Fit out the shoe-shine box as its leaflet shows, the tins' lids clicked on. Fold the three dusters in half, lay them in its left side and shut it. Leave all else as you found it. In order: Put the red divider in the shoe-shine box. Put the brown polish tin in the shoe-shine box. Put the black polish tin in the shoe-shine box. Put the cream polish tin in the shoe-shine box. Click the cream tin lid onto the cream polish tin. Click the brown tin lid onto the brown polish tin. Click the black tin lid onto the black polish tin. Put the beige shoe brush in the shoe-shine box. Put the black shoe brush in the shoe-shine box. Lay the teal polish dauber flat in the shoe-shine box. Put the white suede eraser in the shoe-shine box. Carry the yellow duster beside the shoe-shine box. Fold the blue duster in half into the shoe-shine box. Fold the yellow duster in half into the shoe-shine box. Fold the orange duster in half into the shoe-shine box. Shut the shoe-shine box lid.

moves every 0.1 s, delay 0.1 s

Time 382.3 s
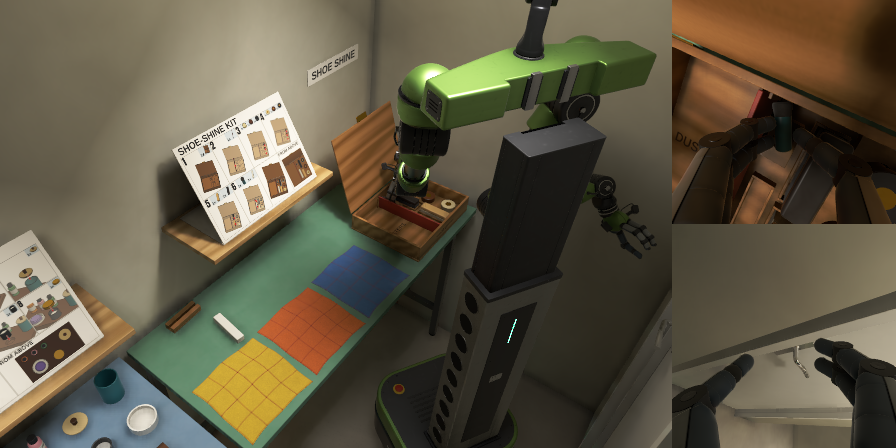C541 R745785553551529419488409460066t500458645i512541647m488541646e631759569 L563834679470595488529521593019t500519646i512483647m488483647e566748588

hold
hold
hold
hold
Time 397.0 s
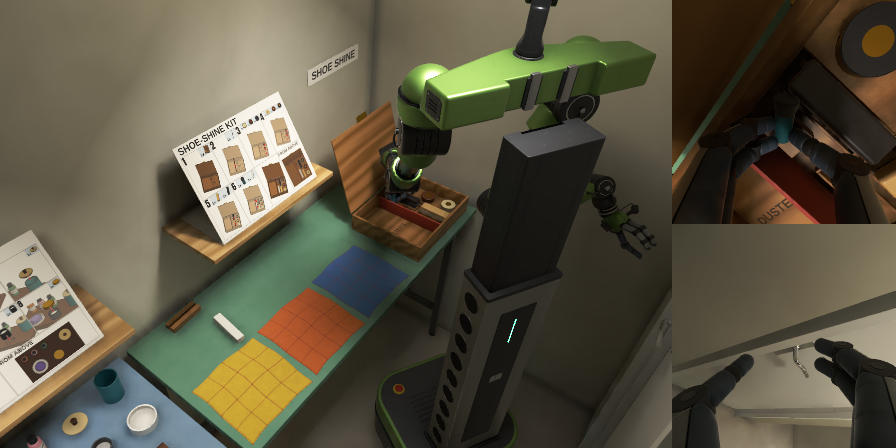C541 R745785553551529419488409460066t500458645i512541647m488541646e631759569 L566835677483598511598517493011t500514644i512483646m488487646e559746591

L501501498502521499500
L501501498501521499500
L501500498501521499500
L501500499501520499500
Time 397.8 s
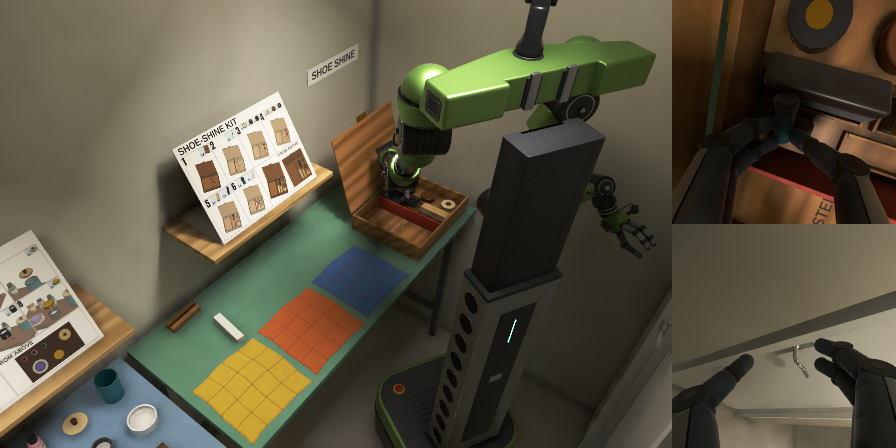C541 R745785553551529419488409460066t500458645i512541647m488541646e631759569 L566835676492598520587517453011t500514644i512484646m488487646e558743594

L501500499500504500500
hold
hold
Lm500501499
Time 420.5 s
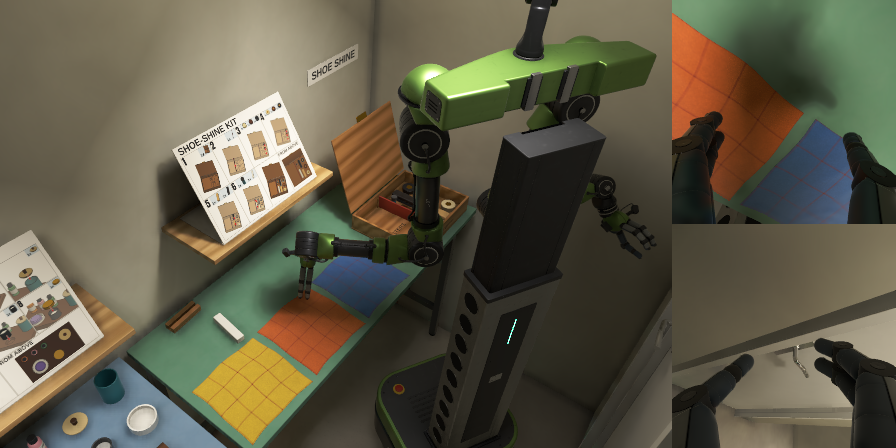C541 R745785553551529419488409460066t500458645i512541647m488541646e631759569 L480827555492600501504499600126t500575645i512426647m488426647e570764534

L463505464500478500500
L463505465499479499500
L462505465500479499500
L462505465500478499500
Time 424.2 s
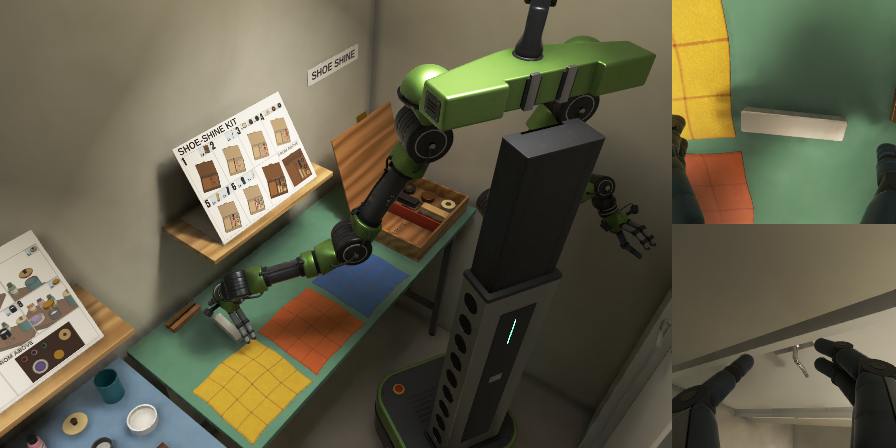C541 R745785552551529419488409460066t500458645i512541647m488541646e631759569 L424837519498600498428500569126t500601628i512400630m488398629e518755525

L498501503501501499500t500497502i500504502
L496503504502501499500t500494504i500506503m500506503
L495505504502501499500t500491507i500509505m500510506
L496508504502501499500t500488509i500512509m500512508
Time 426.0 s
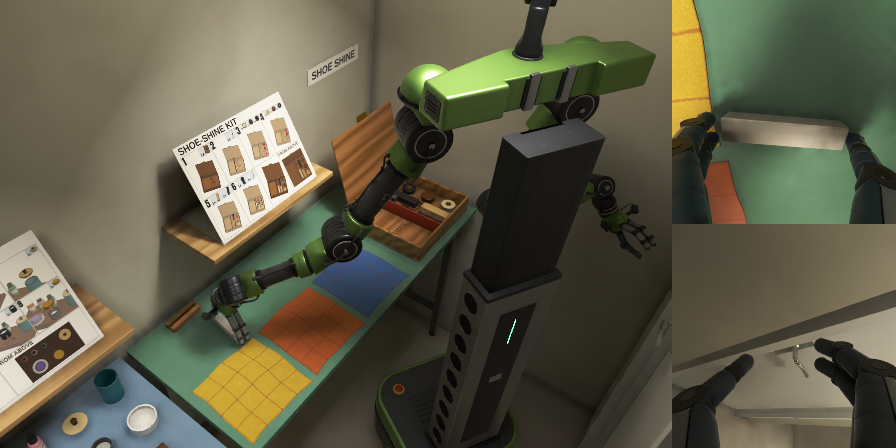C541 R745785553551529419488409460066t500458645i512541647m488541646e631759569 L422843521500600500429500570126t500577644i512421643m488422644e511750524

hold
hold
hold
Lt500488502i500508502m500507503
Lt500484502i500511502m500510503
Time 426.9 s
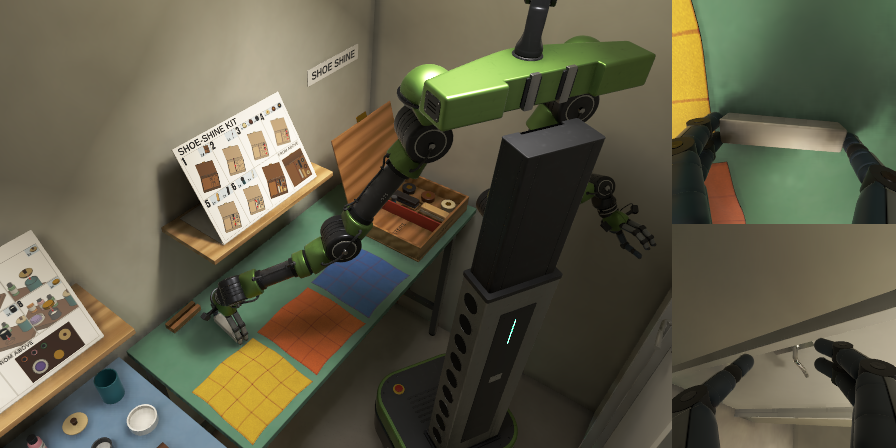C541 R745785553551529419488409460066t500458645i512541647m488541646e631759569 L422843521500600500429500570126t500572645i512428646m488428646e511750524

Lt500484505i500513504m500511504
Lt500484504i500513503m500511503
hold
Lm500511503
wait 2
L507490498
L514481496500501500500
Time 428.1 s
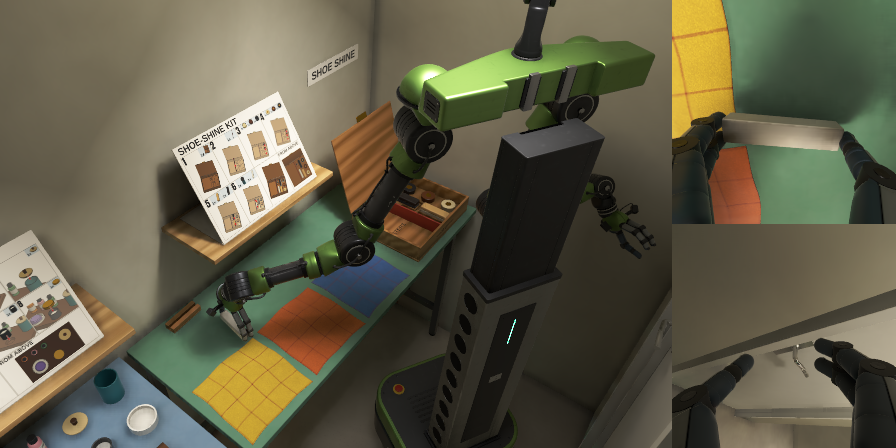C541 R745785552551529419488409460066t500458645i512541647m488541646e631759569 L432835520499600499433500574121t500568646i512431647m488430647e529759527

L555486528500520502500
L551489531500521501500
L548491532499522501500
L547492532499522501500
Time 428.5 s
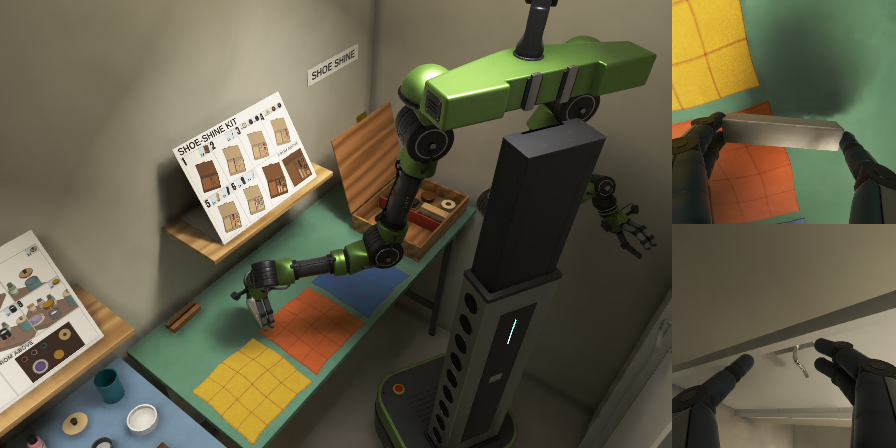C541 R745785553551529419488409460066t500458645i512541647m488541646e631759569 L450830530496600499451499587121t500568646i512431647m488430647e547764532

L546492533500522501500
L545492533500522501500
L544492534500522501500
L543493534500521501500
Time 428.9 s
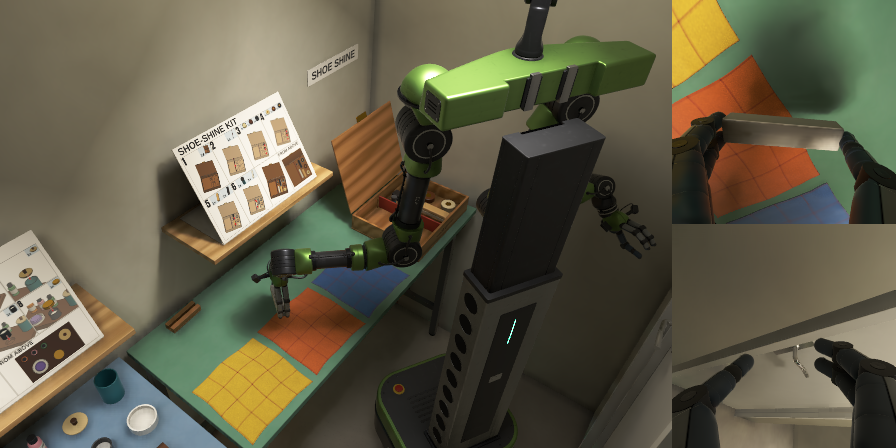C541 R745785553551529419488409460066t500458645i512541647m488541646e631759569 L465828541494600499476500597121t500568646i512431647m488430647e560765534

L541493535500521501500
L540493535500521502500
L539493536500522502500
L538493536501522501500
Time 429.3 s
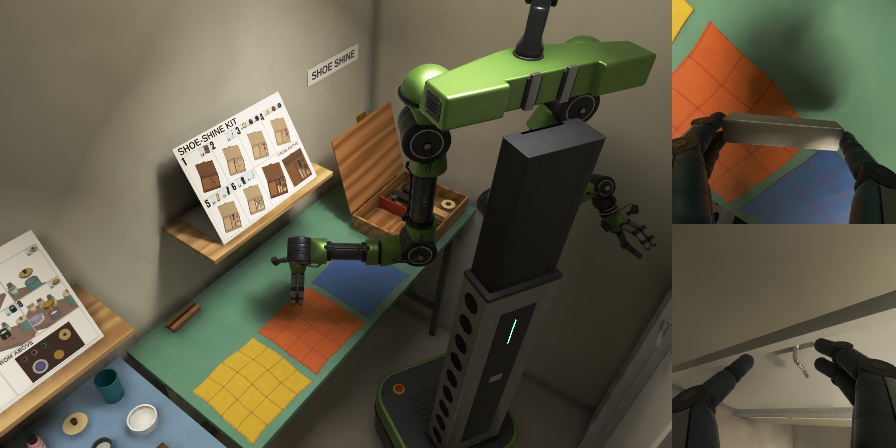C541 R745785553551529419488409460066t500458645i512541647m488541646e631759569 L479826553491600500500500600121t500568646i512431647m488430647e571764534

L537492536501521500500
L536492536501521500500
L536492536501521500500
L535492536501522501500
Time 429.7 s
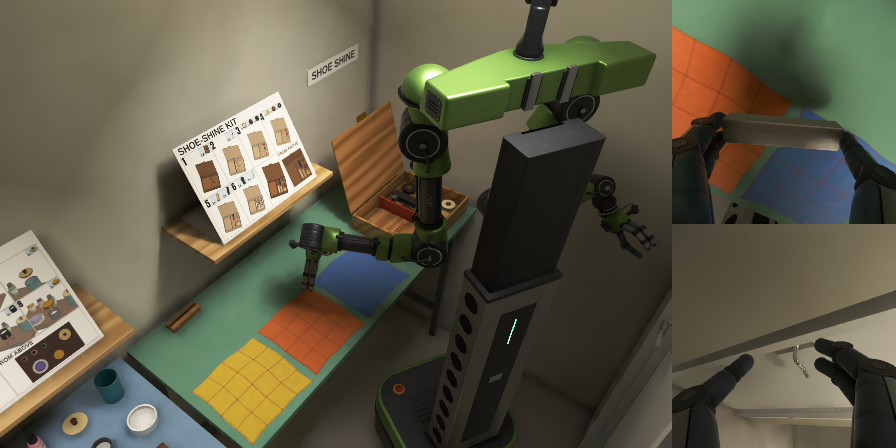C541 R745785553551529419488409460066t500458645i512541647m488541646e631759569 L491823566490600502525500597121t500568646i512431647m488430647e577763531

L535492536502522500500
L534492536502522501500
L534493535502521500500
L534493535501521500500
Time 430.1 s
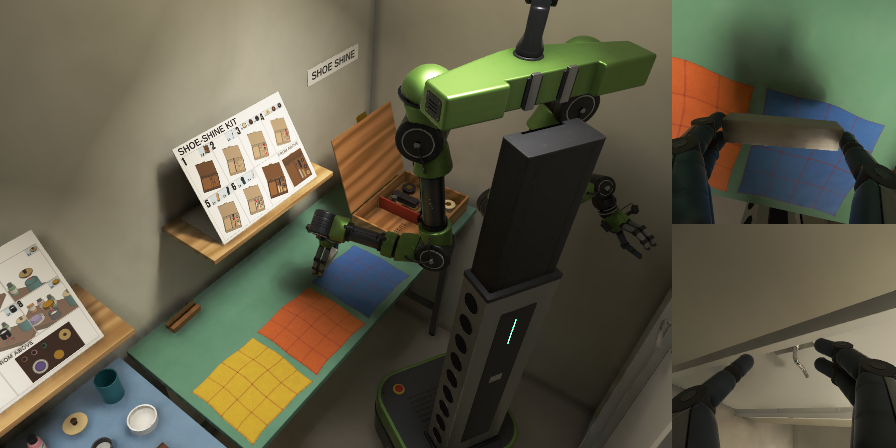C541 R745785553551529419488409460066t500458645i512541647m488541646e631759569 L502820579490599506549500587121t500568646i512431647m488430647e578763526

L534493535501521500500
L534493535501521501500
L534494535501522501500
L534495535501522500500
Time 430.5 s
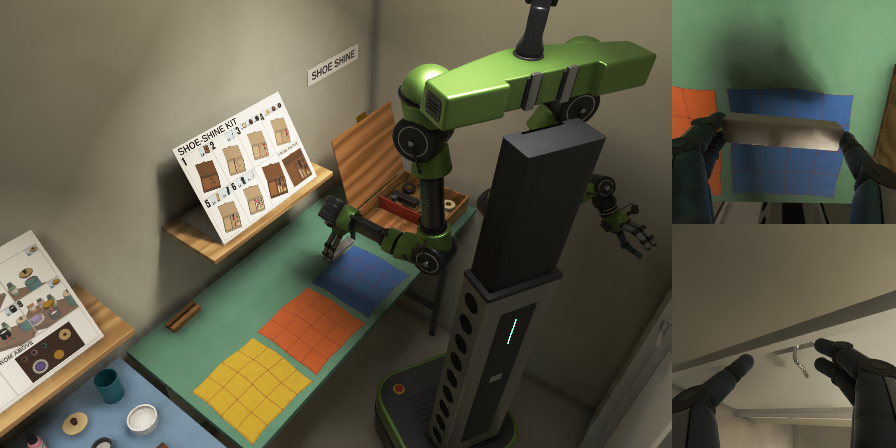C541 R745785553551529419488409460066t500458645i512541647m488541646e631759569 L514818591491599508569500572121t500568646i512431647m488430647e576763522

L534496535501522500500
L533497535501521500500i500512503m500509502
L534498535501521500500
L534499534501521500500
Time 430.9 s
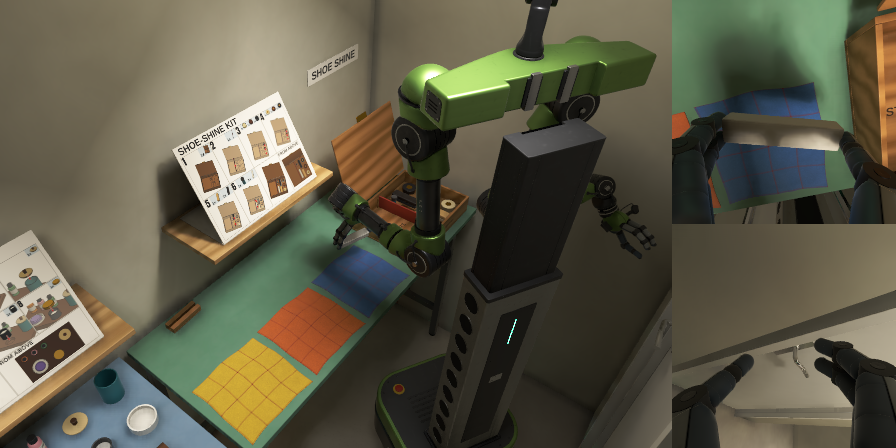C541 R745785553551529419488409460066t500458645i512541647m488541646e631759569 L525817603492599511585501552121t500568646i512431647m488430647e570764523

L535499533501522499500
L536499532500522499500
L537499531500522499500
L538499530500521499500
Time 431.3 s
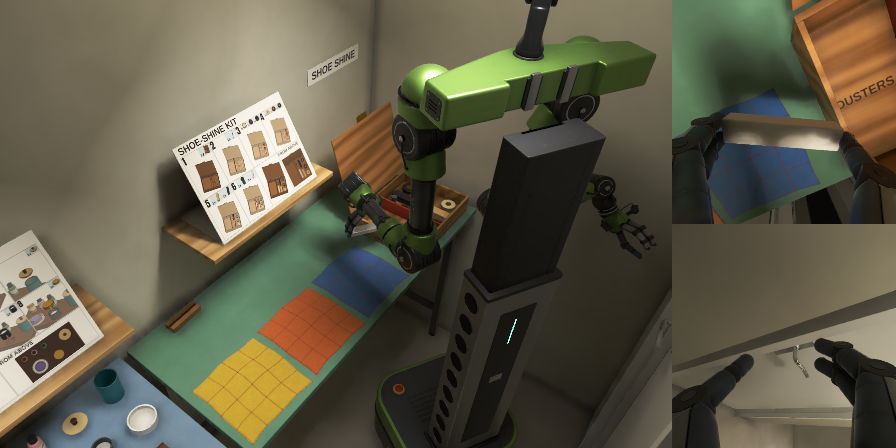C541 R745785553551529419488409460066t500458645i512541647m488541646e631759569 L537817615495599512596501529121t500568646i512431647m488430647e564765528

L539500529500521499500
L539500528500521499500
L540499528500522499500
L541499528500522499500
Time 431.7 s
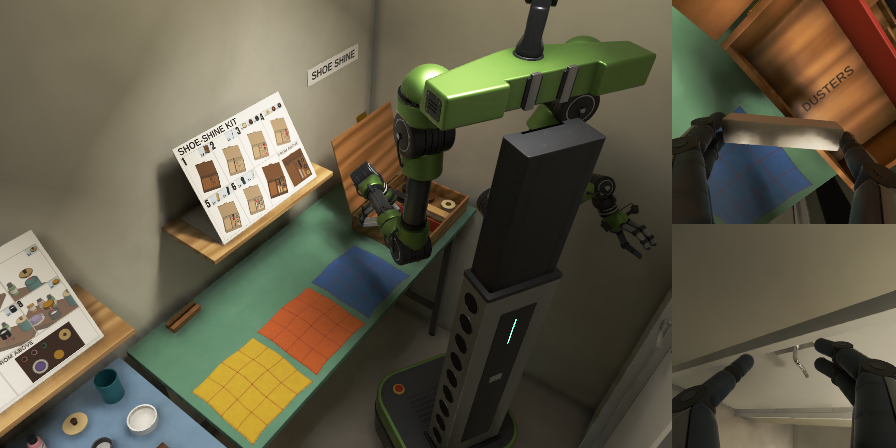C541 R745785553551529419488409460066t500458645i512541647m488541646e631759569 L550817625499599513600501504121t500568646i512431647m488430647e560765537

L542499529499521500500
L542500529499521500500
L543500530498521500500
L544501530497521501500
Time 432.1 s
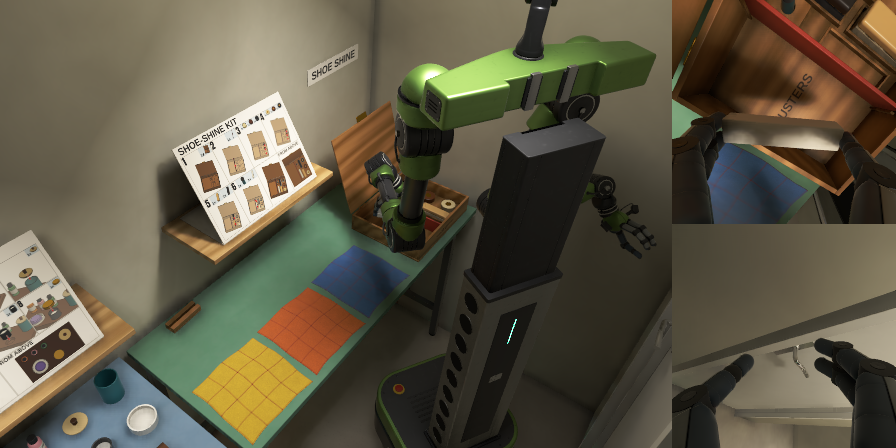C541 R745785553551529419488409460066t500458645i512541647m488541646e631759569 L565817636502599511598501479121t500568646i512431647m488430647e559764549

L546502530496521501500
L545503528495520502500
L532502520497514501500
hold
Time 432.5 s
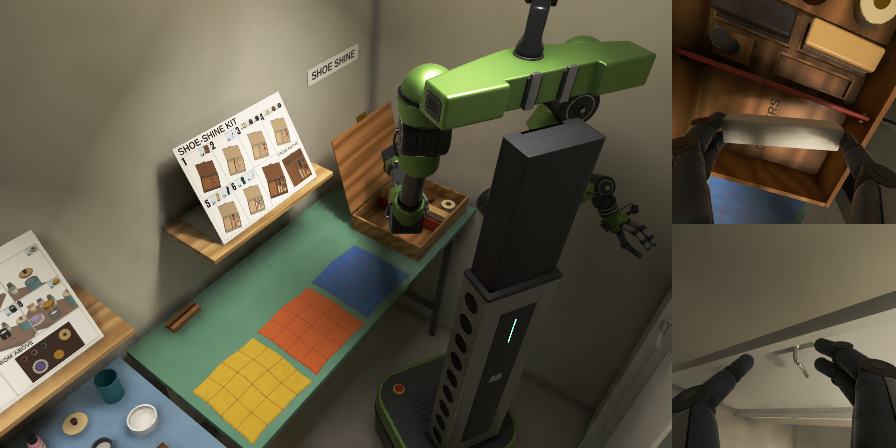C541 R745785553551529419488409460066t500458645i512541647m488541646e631759569 L580819646502600505590501456121t500568646i512431647m488430647e561759566

hold
L500499498
hold
hold
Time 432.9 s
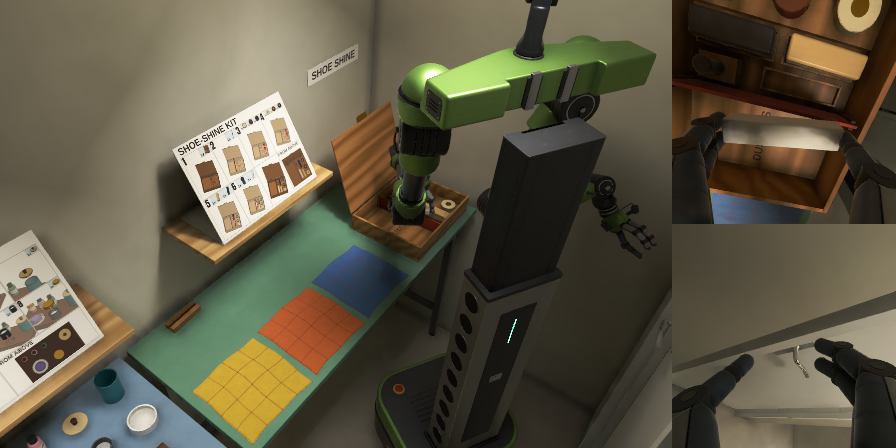C541 R745785553551529419488409460066t500458645i512541647m488541646e631759569 L582819648502600505588501453121t500568646i512431647m488430647e562759567

hold
hold
L499500499
hold
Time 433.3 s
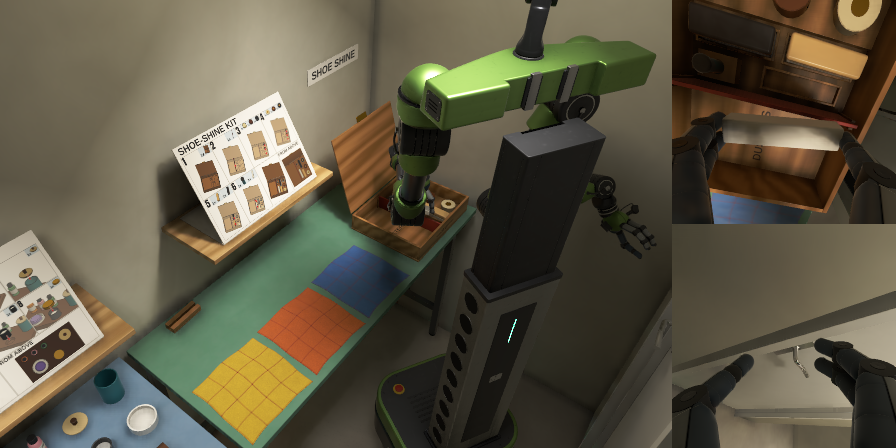C541 R745785553551529419488409460066t500458645i512541647m488541646e631759569 L582819648502600505588501453121t500568646i512431647m488430647e562759567

hold
hold
hold
L505500503499502500500
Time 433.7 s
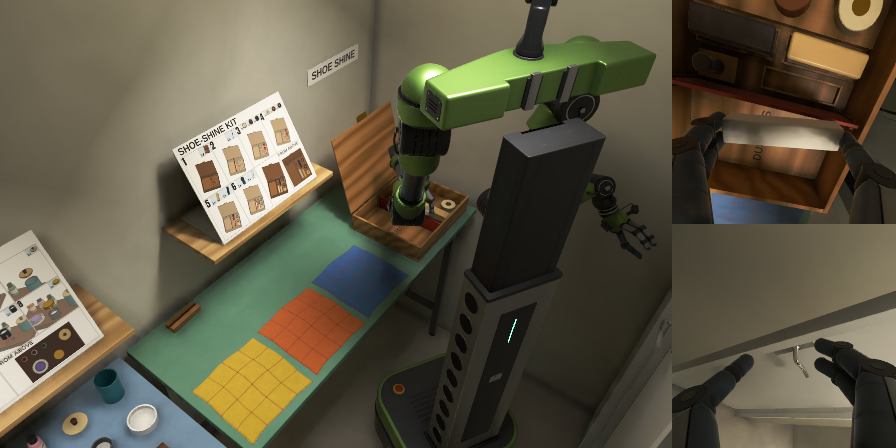C541 R745785553551529419488409460066t500458645i512541647m488541646e631759569 L582819647502600505588501453121t500568646i512431647m488430647e562759567

L511501507499505501500
L518503512498508501500
L523505514498509501500
L525510515497509501500
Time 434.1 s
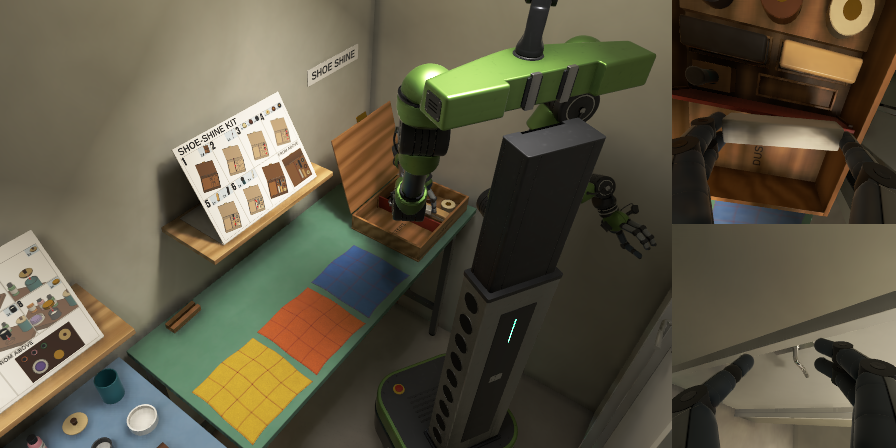C541 R745785553551529419488409460066t500458645i512541647m488541646e631759569 L587820651501600503584500446121t500568646i512431647m488430647e564756573

L523516513497508501500
L516523509498506501500
L509526504
L503524500
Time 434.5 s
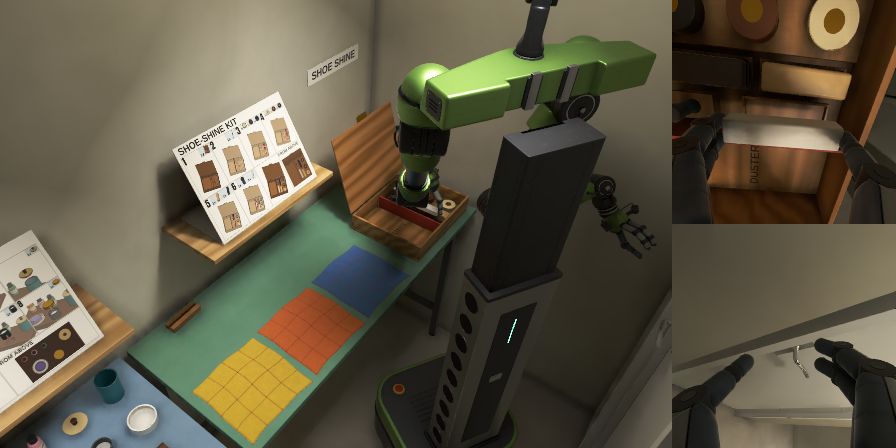C541 R745785553551529419488409460066t500458645i512541647m488541646e631759569 L593827655500600499580500440121t500568646i512431647m488430647e567751582

L500518499
L499510499
hold
hold
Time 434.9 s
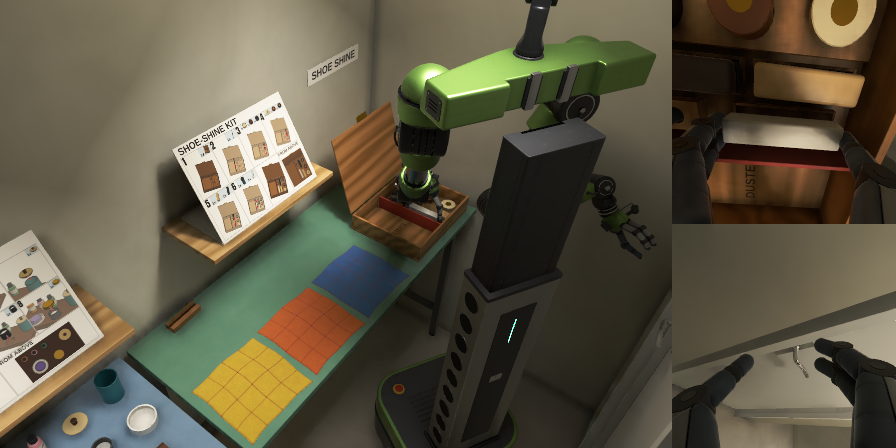C541 R745785553551529419488409460066t500458645i512541647m488541646e631759569 L593832655500600500580500440121t500568646i512431647m488430647e567750584

hold
L500505499
L501511499
L501513499
L500511499
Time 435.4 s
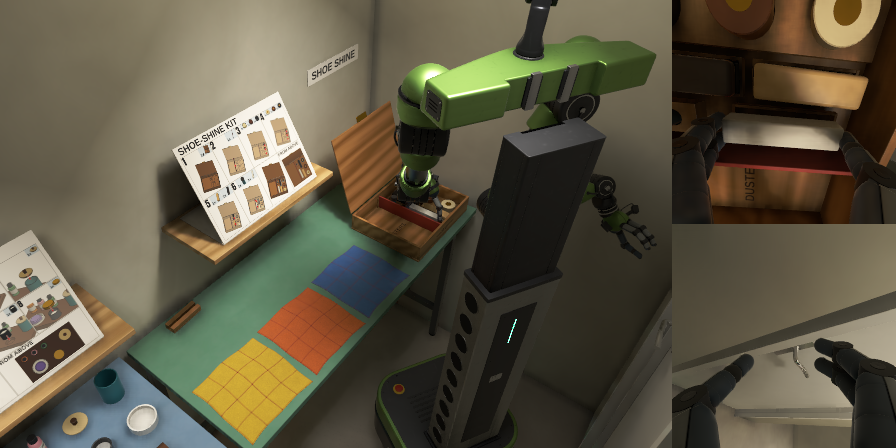C541 R745785553551529419488409460066t500458645i512541647m488541646e631759569 L593835655500600500580500440121t500568646i512431647m488430647e568749586

hold
L499502499
hold
hold
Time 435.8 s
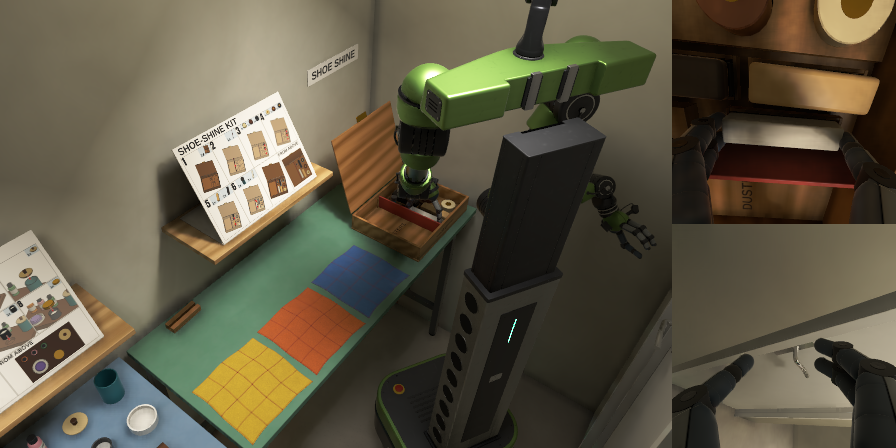C541 R745785553551529419488409460066t500458645i512541647m488541646e631759569 L593837655500600500580500440121t500568646i512431647m488430647e568749586

hold
L500501499
L500503499
L500505499
L500505499
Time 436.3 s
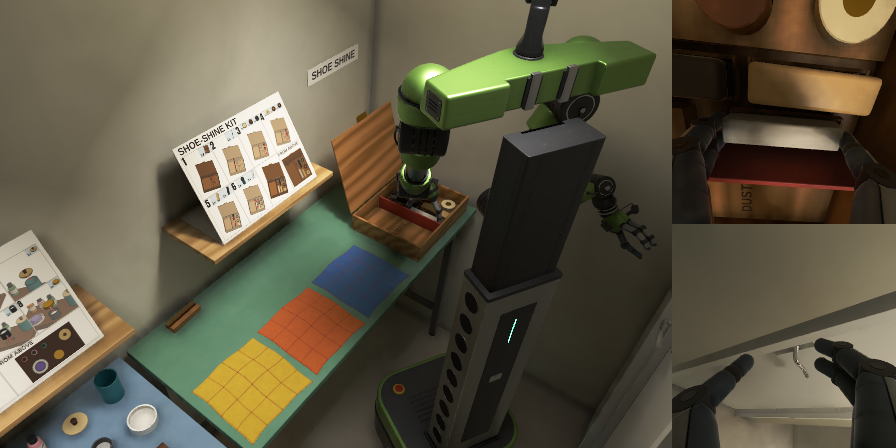C541 R745785553551529419488409460066t500458645i512541647m488541646e631759569 L593838655500600500580500440121t500569646i512431647m488430647e568748587

hold
hold
hold
L500500498
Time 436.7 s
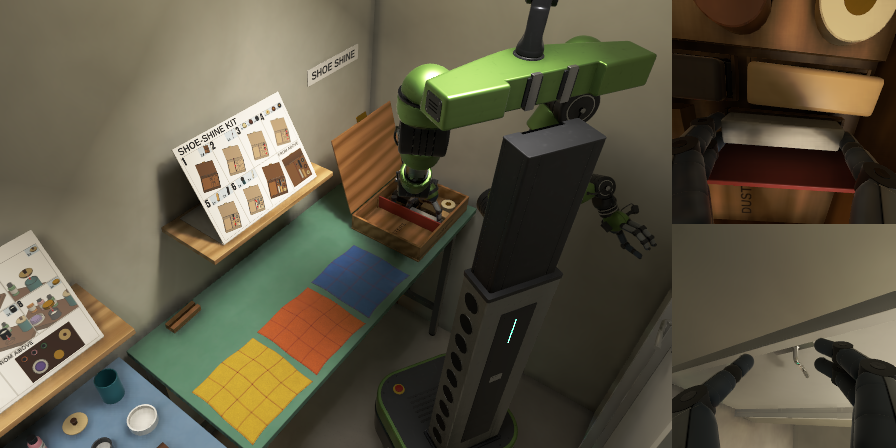C541 R745785553551529419488409460066t500458645i512541647m488541646e631759569 L593838655501600500580500440121t500568646i512430646m488430647e568748588

L500498498500500501500
L499498497
hold
L499500496
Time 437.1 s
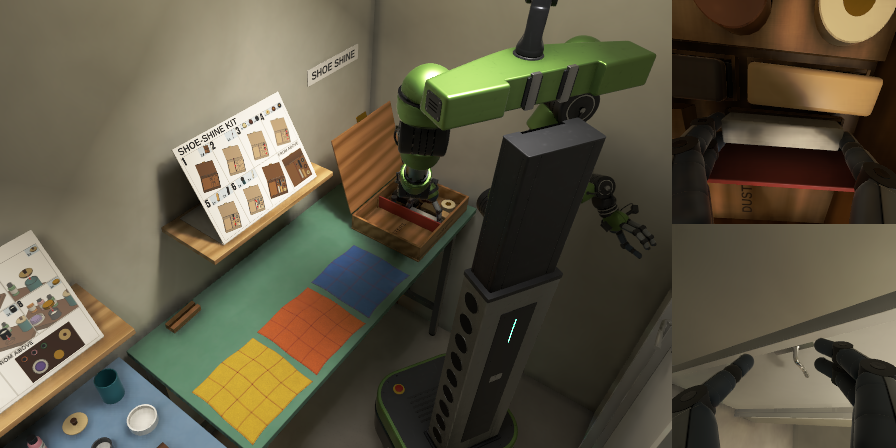C541 R745785553551529419488409460066t500458645i512541647m488541646e631759569 L593838655500600500580500440121t500568646i512430646m488430647e568749587

L499501497
L499503498
L500504498
hold
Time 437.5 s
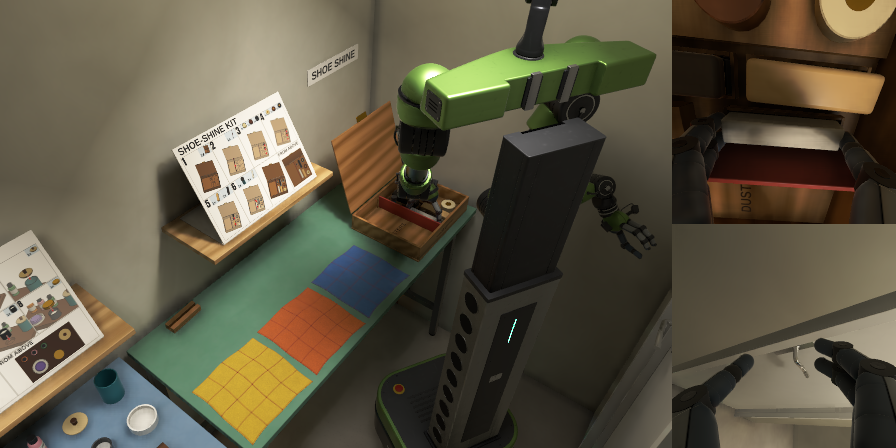C541 R745785553551529419488409460066t500458645i512541647m488541646e631759569 L593838655500600500580500440121t500568646i512430646m488430647e568749587

L500503498
hold
hold
L500500499
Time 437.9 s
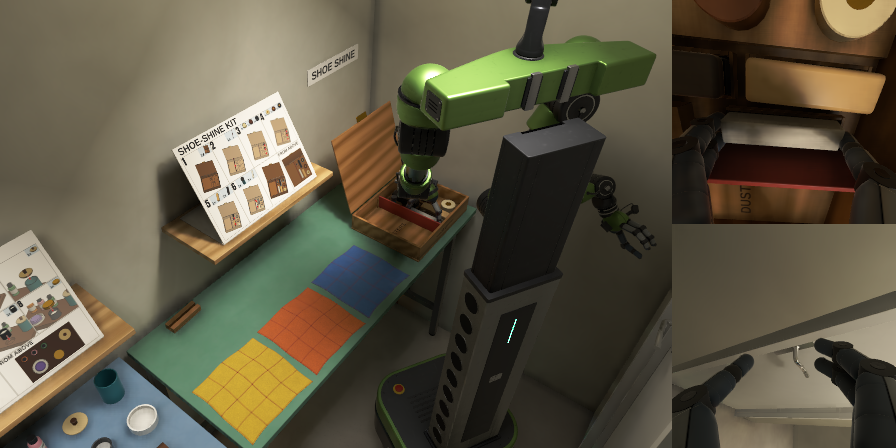C541 R745785553551529419488409460066t500458645i512541647m488541646e631759569 L593839655500600500580500440121t500568646i512430646m488430647e568749587

L500498499
L500496499
L500495499
hold
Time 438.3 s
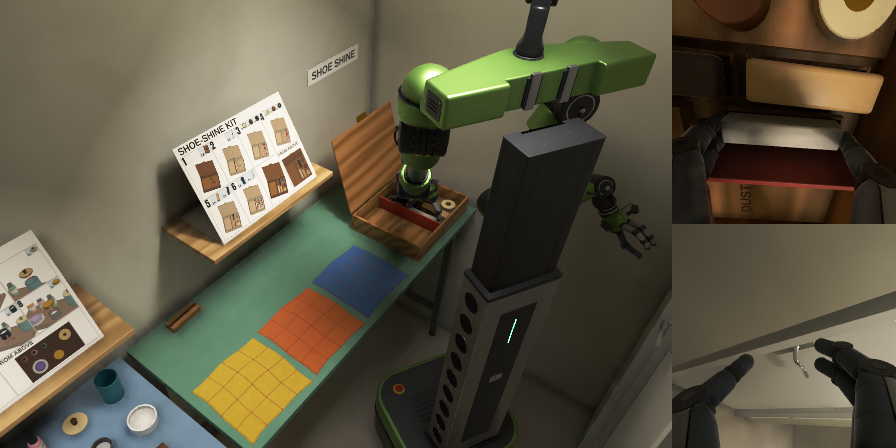C541 R745785553551529419488409460066t500458645i512541647m488541646e631759569 L593838655500600500580500440121t500568646i512430646m488430647e568749586

hold
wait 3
L499499499
L498499499500501500500
hold
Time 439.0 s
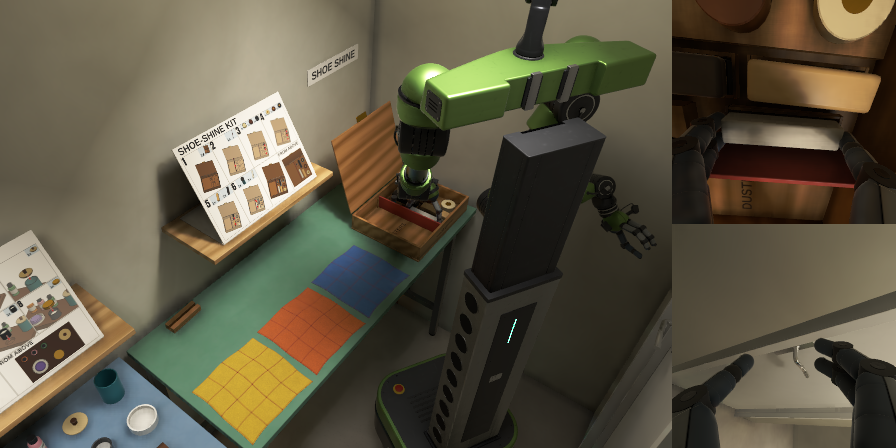C541 R745785553551529419488409460066t500458645i512541647m488541646e631759569 L593837655500600500580500440121t500568646i512430646m488430647e568749586

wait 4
L500499498
hold
hold
hold
L500501499
L500502499
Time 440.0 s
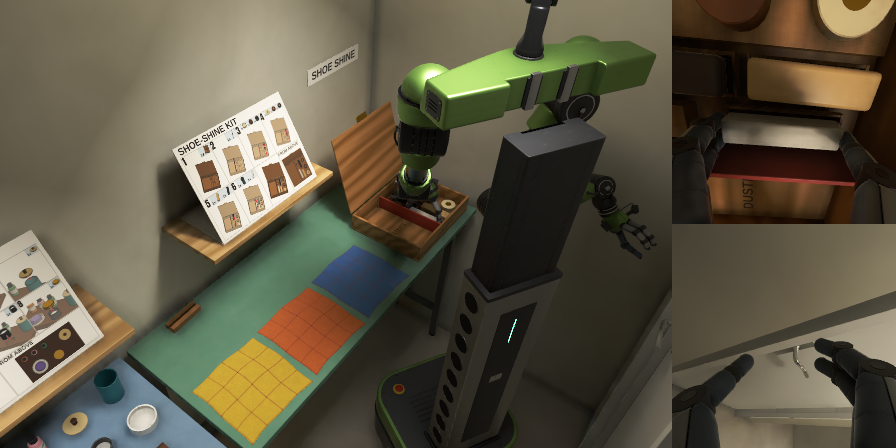C541 R745785553551529419488409460066t500458645i512541647m488541646e631759569 L593837654500600500579500439121t500568646i512430646m488430647e568749586

L500504499
L500504499
Li500514504m500508503
hold
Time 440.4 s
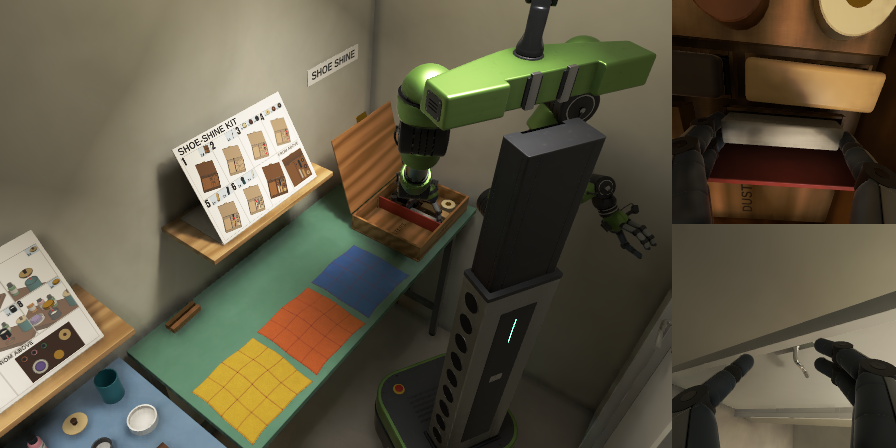C541 R745785553551529419488409460066t500458645i512541647m488541646e631759569 L593839655500600500579500439121t500568646i512430646m488430647e568748587

hold
L499499498
hold
hold
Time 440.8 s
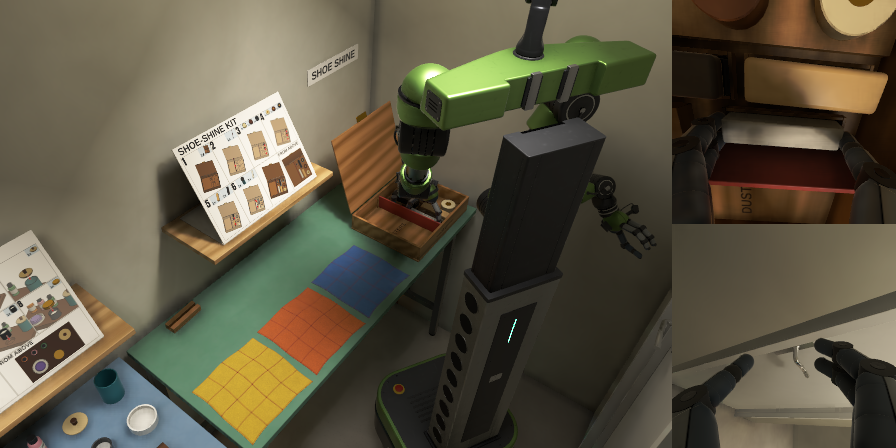C541 R745785553551529419488409460066t500458645i512541647m488541646e631759569 L593839654500600500579500439121t500568646i512430647m488430647e568749587

hold
L500500499
L500501499
hold
hold
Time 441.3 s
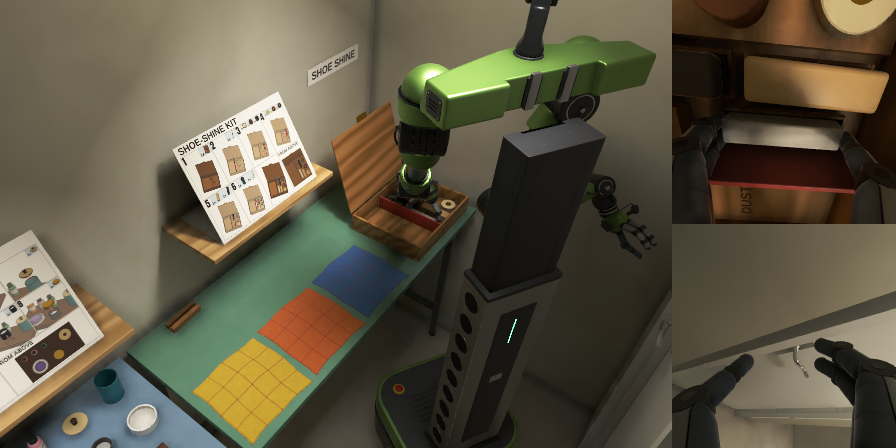C541 R745785553551529419488409460066t500458645i512541647m488541646e631759569 L593839654500600500579500439121t500568646i512430647m488430647e568748587

hold
Lt500493502i500507502m500504501
Lt500499500i500500501m500500501
Lt500502500i500499500m500498500
Lt500503500i500498500m500498500
Lt500503501i500498500m500497499
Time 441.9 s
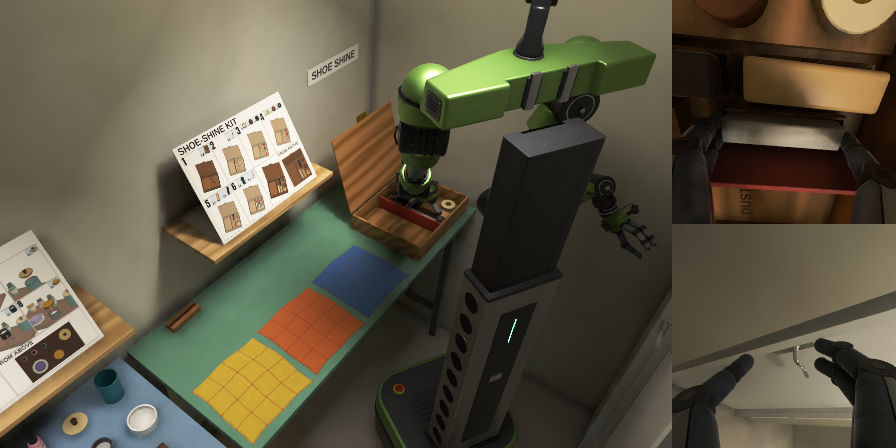C541 R745785553551529419488409460066t500458645i512541647m488541646e631759569 L593839654500600500579500439126t500572646i512428646m488427647e568748587

Lt500507498i500494498m500494497
Lt500507497
Lm500497498
hold
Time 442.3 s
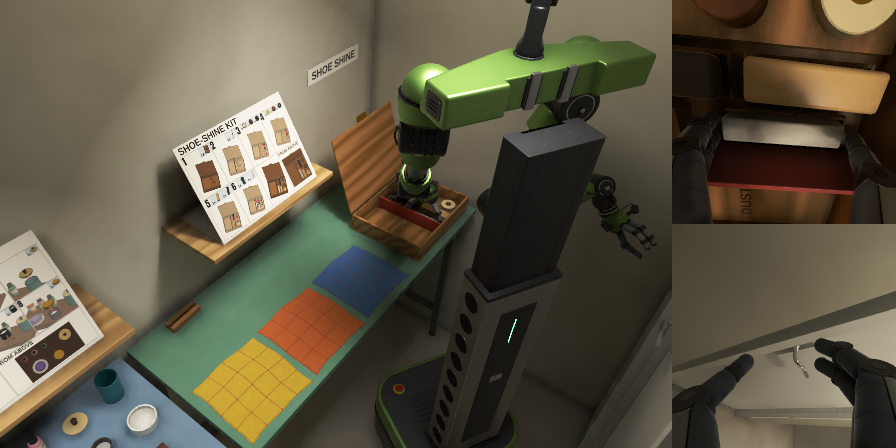C541 R745785553551529419488409460066t500458645i512541647m488541646e631759569 L593839654500600500579500439126t500579644i512422645m488422644e568748587

hold
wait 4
L499492499t500501500i500499499m500499500
L499484499
L497473498501499499500
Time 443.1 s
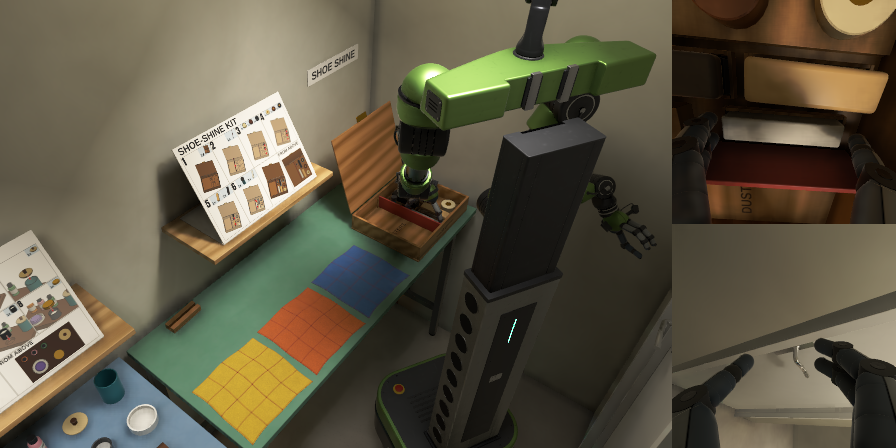C541 R745785553551529419488409460066t500458645i512541647m488541646e631759569 L593837654500600500579500439126t500580643i512422644m488421644e568749586

L495466497502498498500t500498501
L491462495504497497500i500501501m500502501
L488462495505495496500t500496502i500503502m500504502
L485465495506492496500t500495502i500501500m500503501
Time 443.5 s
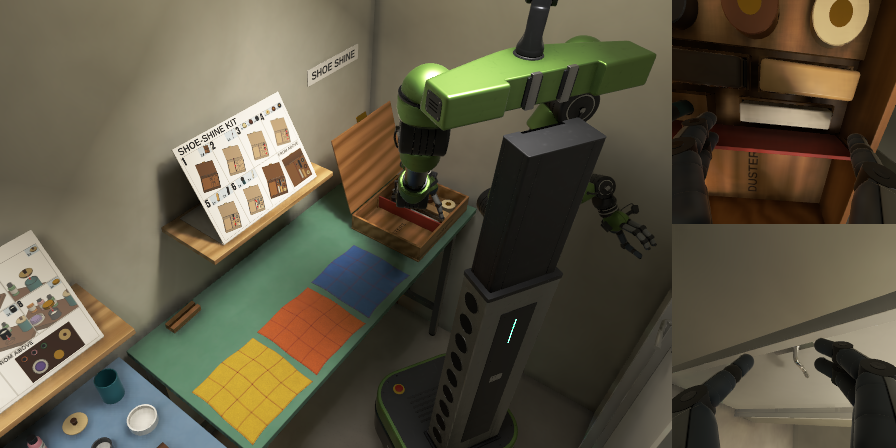C541 R745785553551529419488409460066t500458645i512541647m488541646e631759569 L591826654503600504581500442126t500578644i512422644m488422645e565754577

L484470495507489495500t500490504i500504502m500506502
L486478495506489496500t500497501i500502501m500501500
L490486496504491497500t500494502i500507503m500505502
L495493497t500503499i500502501m500500501
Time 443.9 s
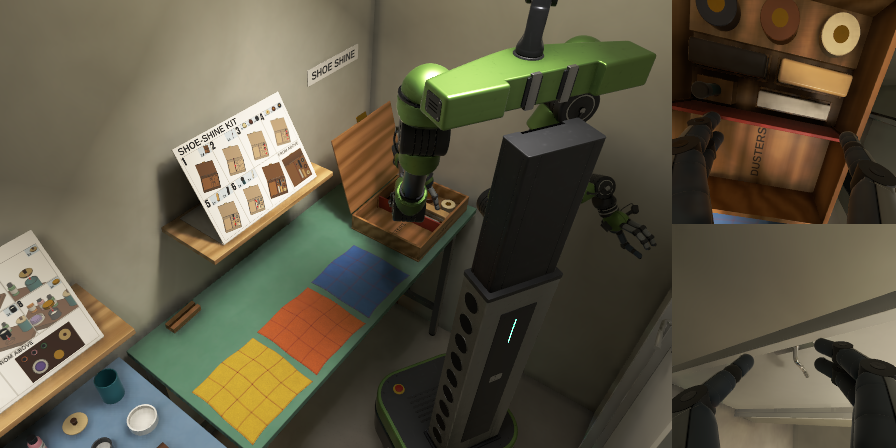C541 R745785553551529419488409460066t500458645i512541647m488541646e631759569 L586817652506599511588500452126t500572647i512426646m488426646e562758568

L498497498501498499500
L499499499
Lt500502499i500499500
hold
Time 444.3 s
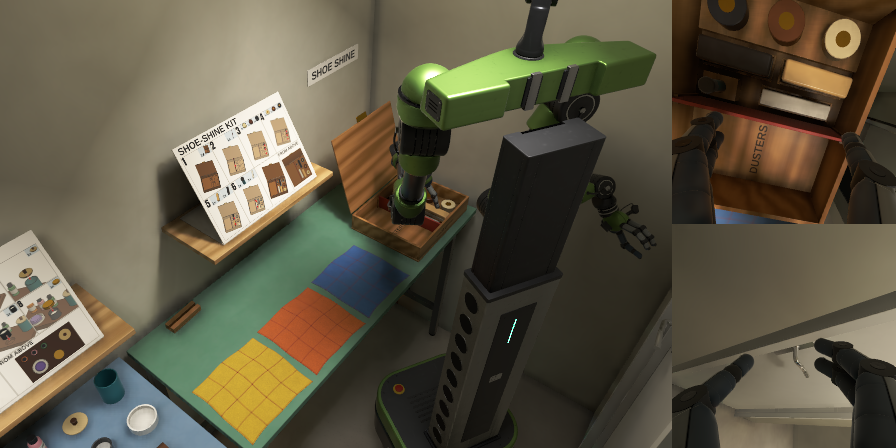C541 R745785553551529419488409460066t500458645i512541647m488541646e631759569 L586817652507599512588499453126t500575645i512426647m488426647e562759567

hold
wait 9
B498502503
B493509512
B485519525
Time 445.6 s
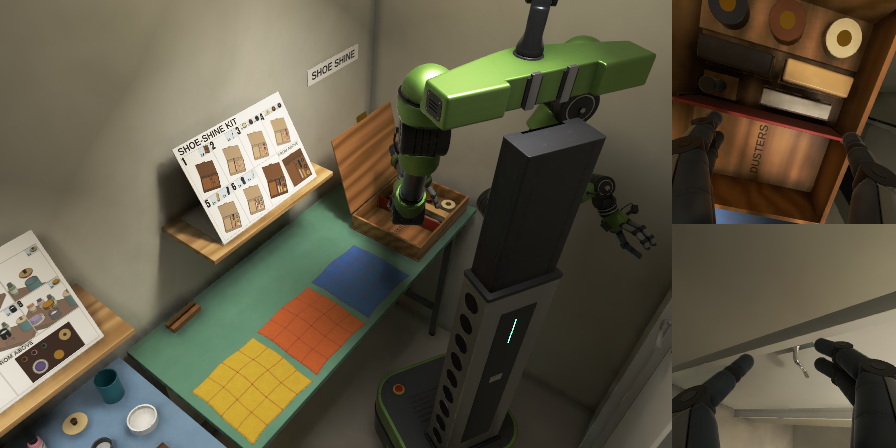C541 R745786554552529420489409460066t500458645i512541647m488541646e630759568 L584817651507599512589500454126t500575645i512426647m488426647e561759565

B477528538
B469536550
B463543559
B458548566
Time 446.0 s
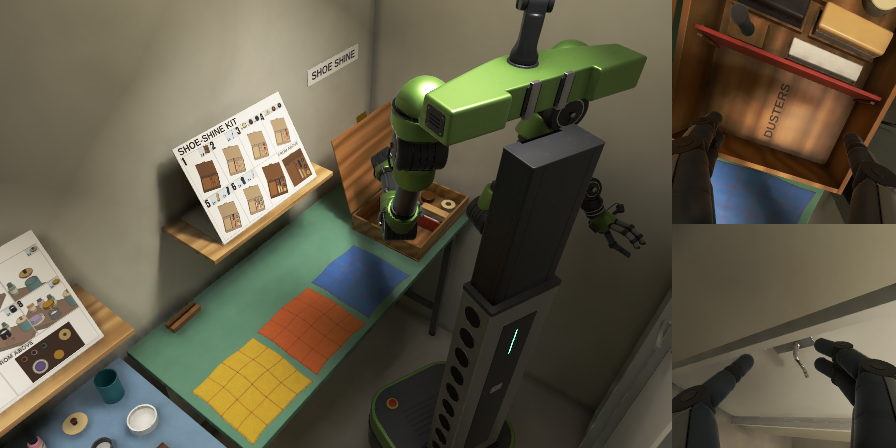C541 R733785553563529427494409459066t500458645i512541647m488541646e617759553 L561817628505599513594499467126t500575645i512426647m488426647e550759540

B455550570
B455551572
B456549570
B459546566
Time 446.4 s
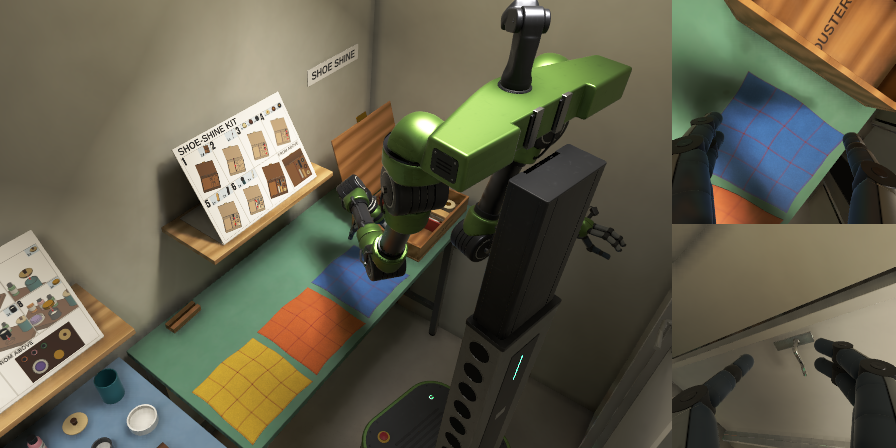C541 R716785550576529441502409458066t500458645i512541647m488541646e604759527 L533816589503599514599499486126t500575645i512426647m488426647e540759502

B464541558
B470535549
B477527537
B486518524
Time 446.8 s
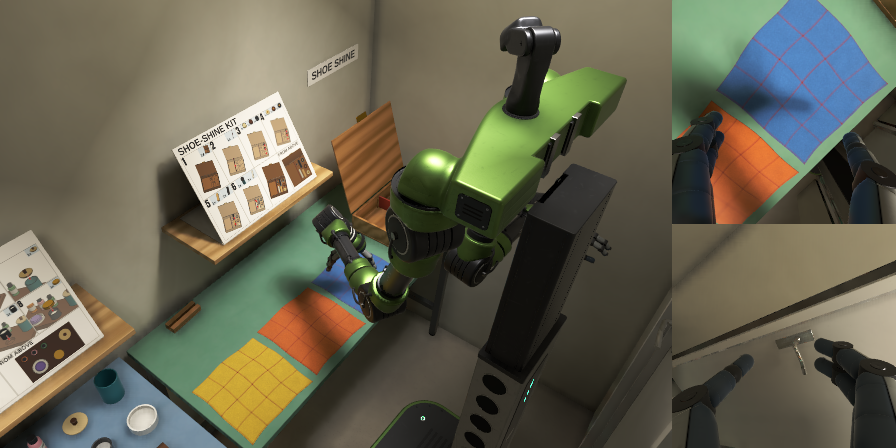C541 R705785545584529453508409459066t500458645i512541647m488541646e597759507 L518816558501599515600499501126t500575645i512426647m488426647e537759473

B494508510
B499507502
B501514499
B501526499
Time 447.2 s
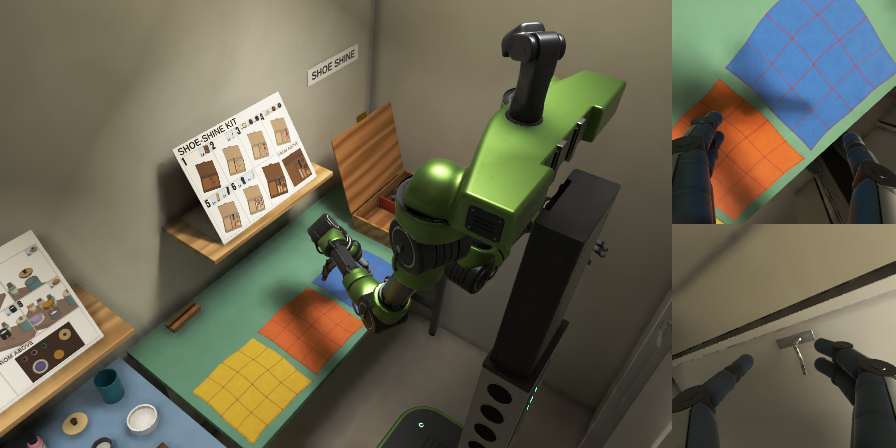C541 R703786545584529455509409460066t500458645i512541647m488541646e595759502 L516817554500599514600500502126t500575645i512426647m488426647e536759467

B500537500
B500548500
B500556500
B500562499
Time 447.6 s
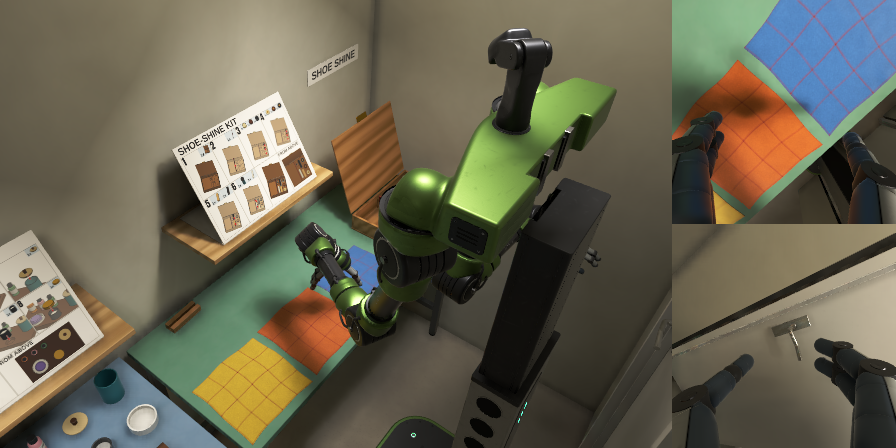C541 R691785529584529454509409459066t500458645i512541647m488541646e583759488 L503816538500599514600499502126t500575645i512426647m488426647e524759452

B500566499
B500569499
B500569500
B500568500
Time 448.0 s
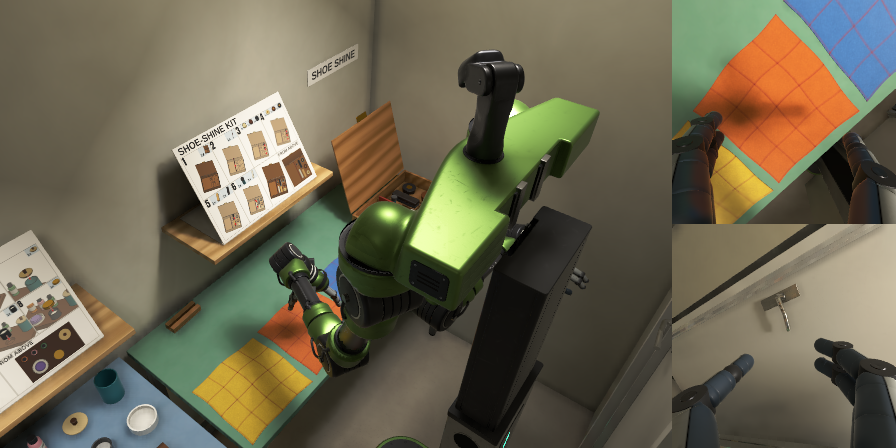C541 R675785508584529454509409459066t500458645i512541647m488541646e567759466 L487817517500599514600499502126t500575645i512426647m488426647e507759431

B500564499
B500559499
B500552500
B500544500
